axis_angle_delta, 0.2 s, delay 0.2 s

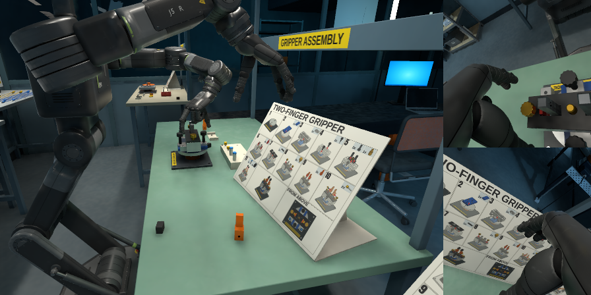R 511 -420 329, 0 0 -100, 100 0 0, 96, tips 15 -12 123, 21 106 124, 4 106 125, -13 107 122, -28 104 102. L 390 -61 157, 0 0 -100, 90 44 0, 96, tips 15 12 123, 24 -106 124, 6 -106 126, -10 -40 66, -21 -39 60. Base. Camera 296 -995 429, 19 92 -35, 98 -20 0

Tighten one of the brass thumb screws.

right position: 0.0 0.1 0.0; rotation: -0.99 -0.11 -0.02 0.1; thumb: 0.0 0.0 0.0
left position: -1.1 -0.3 -0.3; rotation: -0.01 0.01 1.00 21.5; gripper: 6.8; thumb: 0.0 -2.0 0.1; index: 0.0 1.9 0.1; middle: 0.0 1.7 -0.1; ring: 0.0 0.0 0.0; little: 0.0 0.0 0.0
base: 0.0 0.0 0.0
